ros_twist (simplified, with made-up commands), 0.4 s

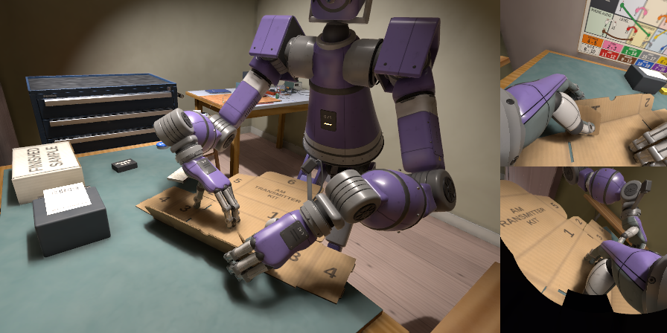R 475 -78 27, 1 3 -100, -8 100 3, 96, tips 15 -12 123, 21 106 124, 4 107 125, -13 107 122. L 571 76 55, 0 -72 -69, -100 -3 3, 44, tips 15 -16 125, 21 -75 125, 4 -75 125, -12 -76 122. Base. Camera 917 334 419, -74 -53 -41, -60 80 5

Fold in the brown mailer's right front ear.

right_twist: {linear: {x: 0.000, y: 0.000, z: 0.000}, angular: {x: 0.00, y: 0.00, z: 0.00}}
right_gripper: {position: 0.088}
right_thumb: {thumb_x: 0.000, thumb_y: 0.000, thumb_z: 0.000}
right_index: {index_x: 0.000, index_y: 0.000, index_z: 0.000}
right_middle: {middle_x: 0.000, middle_y: 0.000, middle_z: 0.000}
right_ring: {ring_x: 0.000, ring_y: 0.000, ring_z: 0.000}
left_twist: {linear: {x: -0.049, y: 0.067, z: 0.017}, angular: {x: 0.01, y: -0.09, z: 0.00}}
left_gripper: {position: 0.042}
left_thumb: {thumb_x: 0.000, thumb_y: -0.002, thumb_z: -0.003}
left_index: {index_x: 0.000, index_y: 0.000, index_z: 0.000}
left_middle: {middle_x: 0.000, middle_y: 0.000, middle_z: 0.000}
left_ring: {ring_x: 0.000, ring_y: 0.000, ring_z: 0.000}
cmd_vel: {linear: {x: 0.000, y: 0.000}, angular: {z: 0.000}}
